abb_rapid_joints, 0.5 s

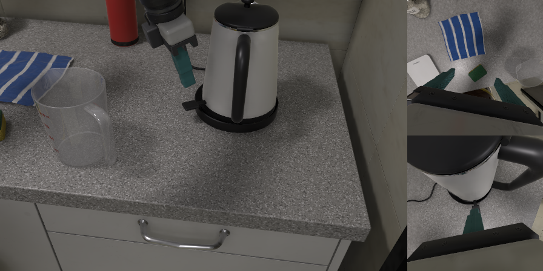R joints -1 49 -4 56 -16 62 35, 809 -226 103, 22 -14 -96, -51 -86 1, 0. L joints -12 19 -1 86 -9 76 14, 587 102 236, 0 0 -100, 0 -100 0, 110. Camera 285 -606 527, 63 41 -66, 56 -83 3
T_ROB_R: MoveAbsJ [-1.1,48.8,-3.6,56.3,-15.9,62.1,34.5], vmax, fine, tool0;
T_ROB_R: g_MoveTo 0.0;
T_ROB_L: MoveAbsJ [-12.0,19.5,-0.7,85.9,-9.1,76.5,13.7], vmax, fine, tool0;
T_ROB_L: g_MoveTo 110.0;

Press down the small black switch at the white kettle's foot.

T_ROB_R: MoveAbsJ [-1.2,49.6,-4.2,57.7,-16.0,59.1,36.2], vmax, fine, tool0;
T_ROB_L: MoveAbsJ [-12.0,19.5,-0.7,85.9,-9.1,76.5,13.6], vmax, fine, tool0;
